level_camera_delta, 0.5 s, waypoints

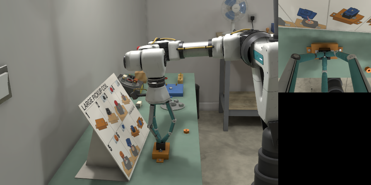R 54 525 1099, 4 100 0, 61 -3 79, 4, tips 0 -8 199, 8 4 199, -8 4 200. Camera 583, -1 30 95, 100 5 0

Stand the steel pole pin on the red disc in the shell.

R500501500500500500531t500484500i514509500m486508499
